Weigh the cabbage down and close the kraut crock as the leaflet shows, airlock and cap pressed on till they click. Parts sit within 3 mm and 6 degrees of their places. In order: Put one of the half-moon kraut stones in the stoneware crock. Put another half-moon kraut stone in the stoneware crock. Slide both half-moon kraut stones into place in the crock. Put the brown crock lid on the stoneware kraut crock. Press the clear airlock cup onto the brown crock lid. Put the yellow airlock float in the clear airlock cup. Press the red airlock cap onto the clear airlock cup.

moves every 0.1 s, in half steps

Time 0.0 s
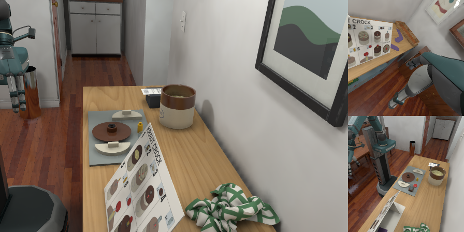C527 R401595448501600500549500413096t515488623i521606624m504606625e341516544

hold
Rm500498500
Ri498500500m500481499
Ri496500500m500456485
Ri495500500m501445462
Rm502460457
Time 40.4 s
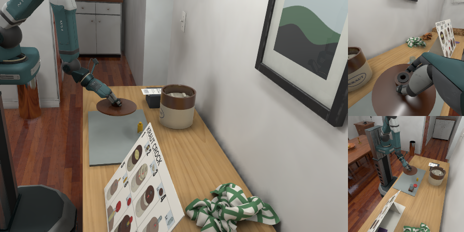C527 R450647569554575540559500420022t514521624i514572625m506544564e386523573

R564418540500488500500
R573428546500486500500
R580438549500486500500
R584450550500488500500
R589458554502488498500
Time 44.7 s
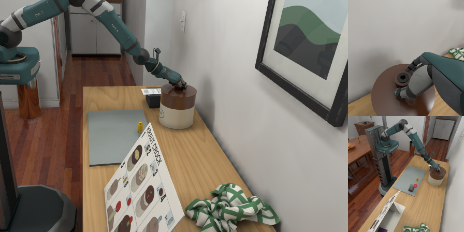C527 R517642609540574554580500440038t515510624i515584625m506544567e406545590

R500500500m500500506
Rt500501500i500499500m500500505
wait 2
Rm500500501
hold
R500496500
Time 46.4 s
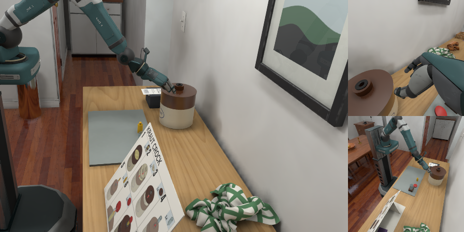C527 R503636579549574546569500427034t515513624i515580626m506544575e398534579

R455526402500518502500
R456528402500518502500
R456532402500518500500
R457536404500518500500
R457538406500518500500
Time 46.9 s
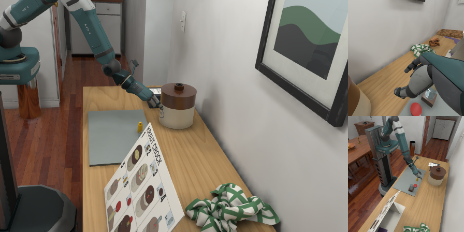C527 R491644554556574538556500417034t515513624i515580626m506544575e396534568

R457542406500518500500
R458550412500516502500
R464554423500514500500
R474550444500510500500
R484542466500506500500
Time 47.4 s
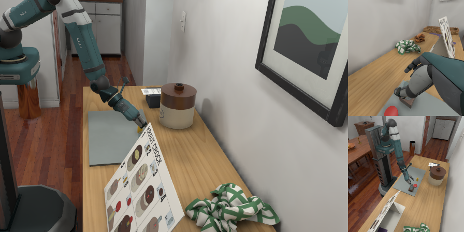C527 R482657534560574530544500410034t515513624i515580626m506544575e399542558

R493524483
R497508492
R497500496500500500500
hold
R500502500
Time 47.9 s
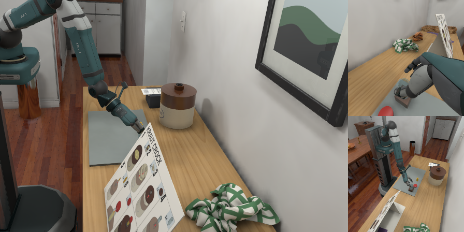C527 R481660531560574529543500410034t515513624i515580626m506544575e400544556

R498516500
R496530501
R496536501
R500532500t500505500i500495500
R500526500
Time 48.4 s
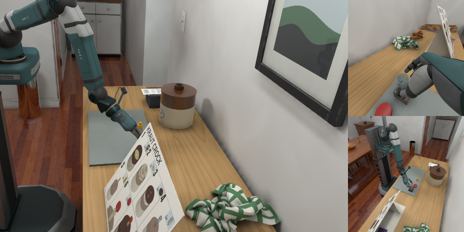C527 R481667532560574529543500410033t515514624i515579626m506544575e403549555

R498522500t500505500i500495500
Rt500504500i500494500
R500504498t500504500i500494500
Rt500504500i500494500
Rt500504500i500494500
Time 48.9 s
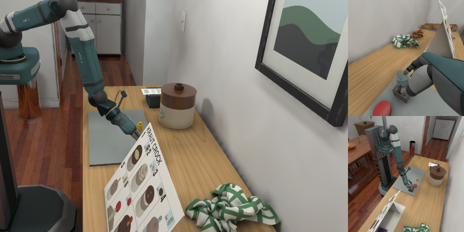C527 R480670531560574529543500410022t515521624i515571626m506544575e404551554

Rt499500500i500498500
Rt500512497i501487496m500500498
Rt502526493i504475491m500500497
Rt503535488i505467486m500500497
Ri505469487m500500497
